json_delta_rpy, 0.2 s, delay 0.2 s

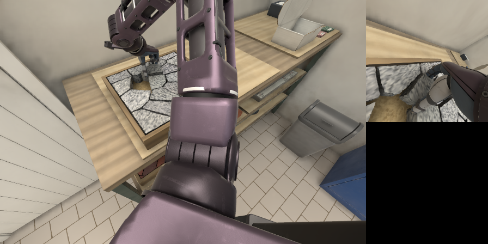R 362 -531 85, -8 -2 -100, -2 -100 2, 68, tips 12 -3 105, 19 77 106, 5 78 105, -8 36 47, -18 35 43. Base. Head -72 54. Camera 73 -74 427, 18 -56 -81, -95 -30 0

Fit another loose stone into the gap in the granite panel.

{"arm": {"position": {"x": 0.2, "y": -0.5, "z": 1.4}, "grip": 1.00, "thumb": {"thumb_x": 0.1, "thumb_y": -2.0, "thumb_z": -0.5}, "index": {"index_x": 0.1, "index_y": 7.0, "index_z": -0.5}, "middle": {"middle_x": 0.0, "middle_y": 6.3, "middle_z": 0.0}, "ring": {"ring_x": 0.2, "ring_y": 0.1, "ring_z": 2.3}}}
